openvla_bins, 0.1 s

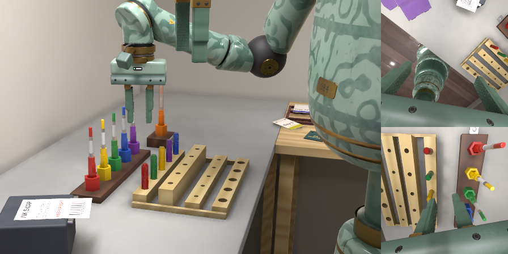R -107 -22 1103, -1 96 28, -100 -1 0, 28. L 0 -116 766, -2 96 27, -21 -27 94, 110. Base. Camera 1238, 2 -96 -28

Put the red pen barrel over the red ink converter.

131 139 114 129 114 124 64 128 128 128 128 128 128 255 128 128 128
